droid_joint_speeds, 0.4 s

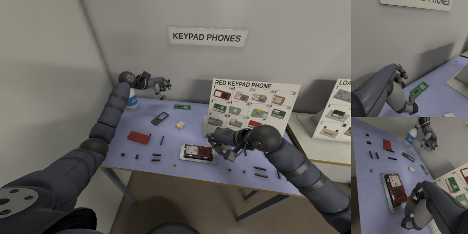R joints 41 34 -50 120 49 -78 15, 460 -53 59, 0 1 -100, 65 76 1, 23, tips 16 20 107, 17 72 108, 6 44 64, -10 41 58, -22 41 53. L joints 42 26 -8 75 63 -67 3, 690 231 123, 10 -59 -80, -97 13 -22, 28, tips 16 -17 107, 16 -77 108, 6 -44 74, -10 -40 66, -22 -39 60. Torso joints 638. Base. Head 17 45. Camera 128 23 552, 67 20 -71, 28 -96 0

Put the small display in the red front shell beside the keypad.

[0.30, -0.20, -0.14, -0.51, 0.92, -0.02, -1.28, 0.92, 0.000, 0.000, 0.000, 0.000, 0.000, 0.000, 0.000, 0.000, 0.000, 0.000, 0.000, 0.000, 0.000, 0.000, 0.000, 0.00, 0.00, 0.00, 0.00, 0.00, 0.00, 0.00, 0.71, 0.000, 0.000, 0.000, 0.000, 0.000, 0.000, 0.000, 0.000, 0.000, 0.000, 0.000, 0.000, 0.000, 0.000, 0.000, 0.000, 0.000, 0.000, 0.000, 0.00, 0.00]
